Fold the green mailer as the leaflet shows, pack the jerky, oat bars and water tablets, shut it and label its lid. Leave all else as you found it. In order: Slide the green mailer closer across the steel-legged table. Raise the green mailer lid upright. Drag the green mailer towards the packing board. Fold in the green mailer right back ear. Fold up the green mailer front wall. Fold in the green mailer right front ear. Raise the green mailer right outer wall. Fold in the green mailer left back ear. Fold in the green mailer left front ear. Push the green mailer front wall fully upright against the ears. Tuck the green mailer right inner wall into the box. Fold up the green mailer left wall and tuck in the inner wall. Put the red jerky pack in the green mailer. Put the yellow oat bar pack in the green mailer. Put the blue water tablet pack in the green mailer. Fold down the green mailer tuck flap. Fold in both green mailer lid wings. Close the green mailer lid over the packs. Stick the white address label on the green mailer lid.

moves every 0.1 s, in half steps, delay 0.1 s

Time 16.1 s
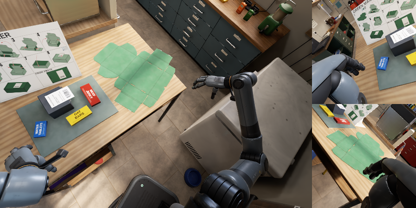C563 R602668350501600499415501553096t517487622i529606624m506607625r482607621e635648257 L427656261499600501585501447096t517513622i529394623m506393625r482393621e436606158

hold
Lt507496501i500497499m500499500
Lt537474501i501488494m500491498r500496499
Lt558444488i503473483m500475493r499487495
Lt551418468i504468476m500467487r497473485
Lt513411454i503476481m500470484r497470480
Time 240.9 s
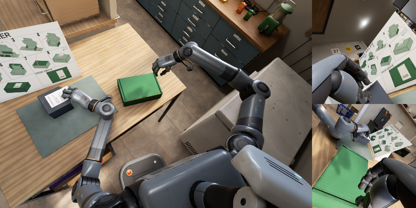C563 R543678380490599499401490488014t517532624i525562624m506562625r486563621e634620326 L426690343425559529555581478010t517465624i525439625m506439624r486441621e464685234

Lt500495500i500505500m500505500r500505500
Lt500495500i500505500m500505500r500505500
Lt500498499i500501500m500500499r500501499
Lt501493497i500503498m500501499r500503499
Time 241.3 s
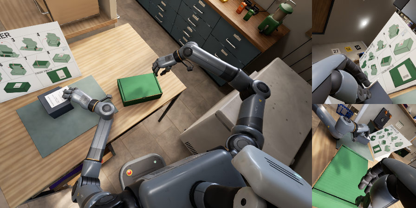C563 R543678380490599499401490488014t517532624i525562624m506562625r486563621e634620326 L426690343425559529555581478002t516461624i524442625m506443625r487443622e464685234

Lt502488495i500506497m500503498r500504498
Lt502486494i499509496m500504498
L500500500t502488496
L500486500m500505498
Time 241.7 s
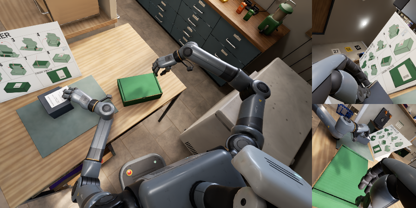C563 R543678380490599499401490488014t517532624i525562624m506562625r486563621e634620326 L426690343425559529555581478000t517458622i524443624m506443624r487444621e464685234

L498470499t501489496
L495454496m500502499e489494501
L492444493e484492500
L491434492r500502499
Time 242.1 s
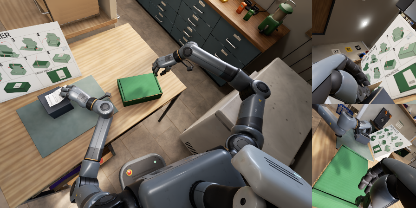C563 R543678380490599499401490488014t517532624i525562624m506562625r486563621e634620326 L424681343425559529555581478000t517456622i524445623m506444623r487446620e462684234

L487428491m500502499
L488422492
L492424493
L495450496t501493498i500505499m500502500r500501500
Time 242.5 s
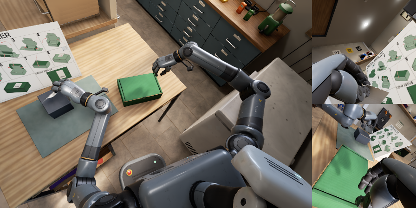C563 R543678380490599499401490488014t517532624i525562624m506562625r486563621e634620326 L422665341425559529555580478000t517457622i524445623m506444623r487446620e460683236

Lt501495498i500504499m500501500
hold
L500500500502500501500
hold
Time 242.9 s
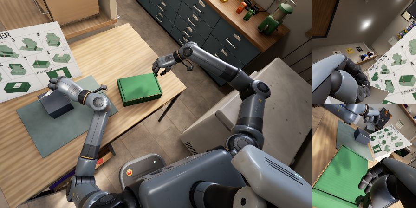C563 R543678380490599499401490488014t517532624i525562624m506562625r486563621e634620326 L422662341425559529555581479000t517457622i524445624m506445623r487447620e459683236

L503500500
L517500502503512500500
L533498505506526500500
L550496506510542498500e479496445
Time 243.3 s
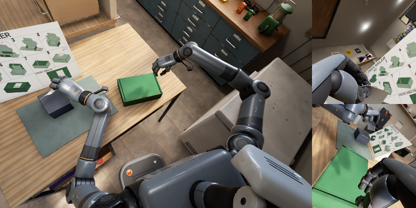C563 R543678380490599499401490488014t517532624i525562624m506562625r486563621e634620326 L425662341427558535553581476000t517457622i524445624m506445623r487447620e459683235

L566496510511556496500e471490433
L575496512511562496500t501493498e470484431
L579496513512562495500t502492497i500505498m500502499e469480438
L579498516511562494500t502490497i500506498e468476448
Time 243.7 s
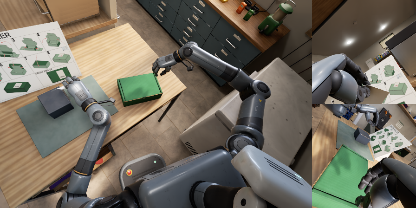C563 R543678380490599499401490488014t517532624i525562624m506562625r486563621e634620326 L440661345449556566542583463000t517457622i524445624m506445623r487447620e454681222

L578500517511564494500t502490496i500507497r500501499e470474458
L568500517509564492500
L561500516505564491500
L552498516504564493500
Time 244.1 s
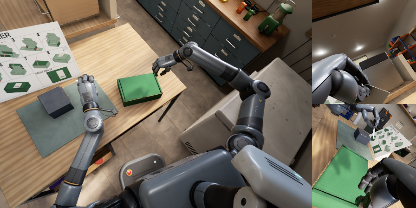C563 R543678380490599499401490488014t517532624i525562624m506562625r486563621e634620326 L459661350494552585524584451000t517457622i524445623m506445623r487447620e447675212

L547500517504564493500
L545502515502564491500
L551500518504562490500
L558500522503556487500
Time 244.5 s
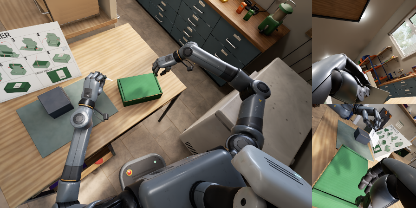C563 R543678380490599499401490488014t517532624i525562624m506562625r486563621e634620326 L472661353537549579503584446000t517457622i524445623m506445623r487447620e451679218

L567500524502546483500
L581500526499530480500
L597504529497512476500t501493498i500505499r500499500e545526542
L614508530495500472500t501496499i500504499m500501500e577540533
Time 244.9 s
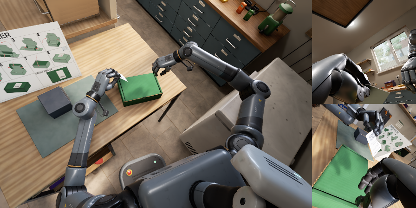C563 R542678380490600499401490488014t517532624i525562624m506562625r486563621e634620326 L491662359561542567503583445000t517457622i524445624m506445623r487447620e457682229

L623512530497490470500r500499501e601544524
L605518525495484469500t501494498i500505498e623542511
L581526520495484469500
L550530512495484475500t501495498i500504498
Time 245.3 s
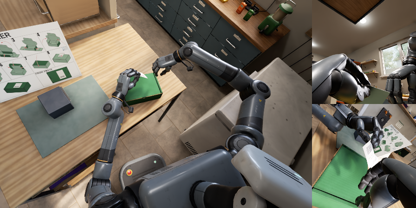C563 R543678380490599499401490488014t517532624i525562624m506562625r486563621e634620326 L514665365564529571527578444000t517457622i524445624m506444624r487446621e483691233

L526528507496488483500m500502499r500501500
L510516504498494493500
L502504501
hold
